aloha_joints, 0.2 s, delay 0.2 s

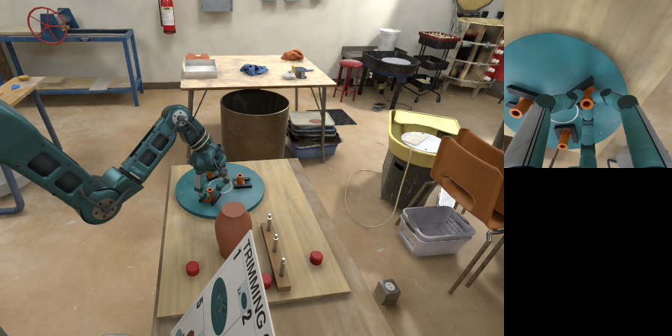R joints -8 18 108 -27 -95 -146, 506 6 55, 0 0 -100, -80 60 0, 14, tips 0 -16 152, 12 7 151, -13 7 151. Torso joints 718. Base. Camera 147 -601 608, 54 63 -56, 77 -63 3
[-0.131, 0.319, 1.884, -0.469, -1.653, -2.543, 0.09, 0.000, -0.016, 0.152, 0.012, 0.007, 0.151, -0.013, 0.007, 0.151, 0.718, 0.000, 0.000, 0.000]

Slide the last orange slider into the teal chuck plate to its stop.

[-0.140, 0.339, 1.850, -0.472, -1.642, -2.530, 0.00, 0.000, -0.006, 0.147, 0.001, -0.003, 0.144, -0.003, -0.002, 0.144, 0.718, 0.000, 0.000, 0.000]
